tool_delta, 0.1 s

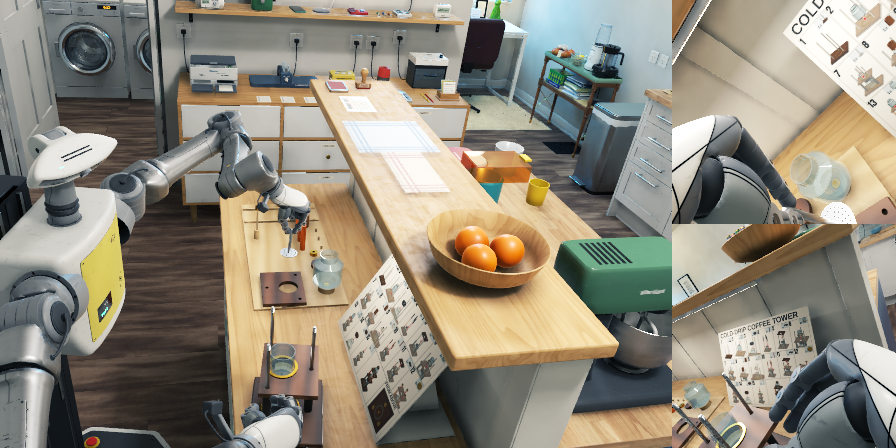R -57 798 720, -28 50 82, 95 0 32, 19, tips 16 33 134, 25 69 135, 6 68 135, -11 69 131. L -52 833 1376, -8 96 26, -96 0 -29, 0, tips 17 -41 134, 18 -60 136, 7 -49 68, -11 -47 60. Base. Camera 1888, 4 50 86, 100 -8 0

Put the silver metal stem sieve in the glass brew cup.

R500500500500500500501t500500500i500500500m500500500r500500500 L544507480505501518500t501491497i501510497m500500500r500500500 B500500500
